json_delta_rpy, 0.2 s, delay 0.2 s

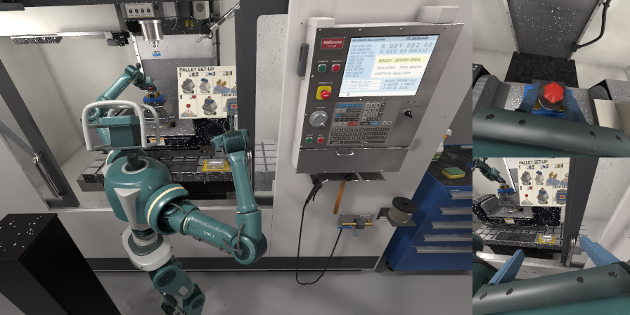R 333 -210 1453, 52 76 -39, 85 -50 17, 110. L 414 632 1445, 58 48 -66, 64 -77 0, 44. Base. Camera -171 -826 1886, 55 63 -55, 74 -67 -3

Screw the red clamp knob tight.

{"left": {"position": {"x": 1.9, "y": -0.6, "z": 1.0}, "rotation": {"roll": 0.2, "pitch": -0.1, "yaw": 21.8}}}
